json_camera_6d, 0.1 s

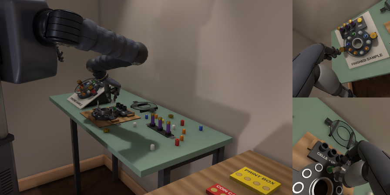R -181 9 1472, -1 96 28, 83 -15 54, 3, tips 15 33 125, 17 59 126, 6 45 63, -10 42 56, -22 42 51. L -521 -203 1533, -1 96 29, -66 22 -72, 96, tips 15 12 123, 21 -106 124, 4 -106 125, -13 -107 122, -28 -104 102. Base. Camera 526, 1 -96 -29
{"right": {"position": [-0.181, 0.009, 1.472], "rotation": [-0.557, -0.238, 0.795, 0.830, -0.152, 0.536], "gripper": 0.003, "thumb": [0.015, 0.033, 0.125], "index": [0.017, 0.059, 0.126], "middle": [0.006, 0.045, 0.063], "ring": [-0.010, 0.042, 0.056], "little": [-0.022, 0.042, 0.051]}, "left": {"position": [-0.521, -0.203, 1.533], "rotation": [0.755, 0.197, -0.625, -0.656, 0.217, -0.723], "gripper": 0.096, "thumb": [0.015, 0.012, 0.123], "index": [0.021, -0.106, 0.124], "middle": [0.004, -0.106, 0.125], "ring": [-0.013, -0.107, 0.122], "little": [-0.028, -0.104, 0.102]}, "base": [0.000, 0.000, 0.000]}

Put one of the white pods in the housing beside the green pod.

{"right": {"position": [-0.197, 0.023, 1.501], "rotation": [-0.559, -0.243, 0.793, 0.829, -0.156, 0.536], "gripper": 0.000, "thumb": [0.017, 0.048, 0.120], "index": [0.018, 0.044, 0.121], "middle": [0.006, 0.045, 0.063], "ring": [-0.010, 0.042, 0.056], "little": [-0.022, 0.042, 0.050]}, "left": {"position": [-0.520, -0.203, 1.533], "rotation": [0.755, 0.197, -0.626, -0.656, 0.217, -0.723], "gripper": 0.096, "thumb": [0.015, 0.012, 0.123], "index": [0.021, -0.106, 0.124], "middle": [0.004, -0.106, 0.125], "ring": [-0.013, -0.107, 0.122], "little": [-0.028, -0.104, 0.102]}, "base": [0.000, 0.000, 0.000]}
